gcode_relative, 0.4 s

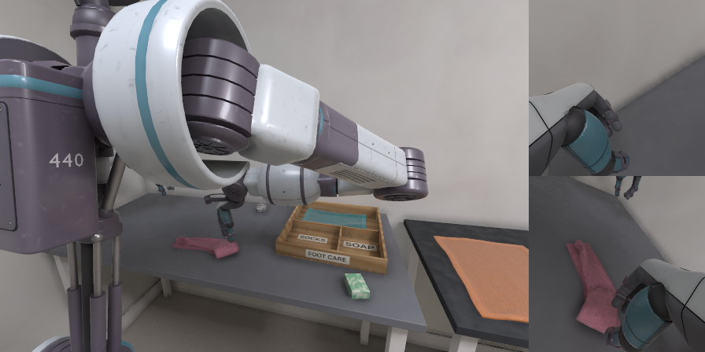R 440 17 91, -5 -5 -100, 74 67 -7, 35, tips 22 31 153, 30 86 155, 6 86 155. L 702 497 138, 14 0 -99, -99 0 -14, 38, tips 22 -29 153, 30 -87 155, 6 -87 154. Base. Camera -280 -379 558, 91 31 -29, 31 -95 -4

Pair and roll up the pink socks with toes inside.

T1 G91 G1 X0.6 Y7.6 Z-35.3 A7.6 B-8.4 C0.7 S35.1
T2 G91 G1 X0.0 Y0.0 Z0.0 A0.0 B0.0 C0.0 S37.6
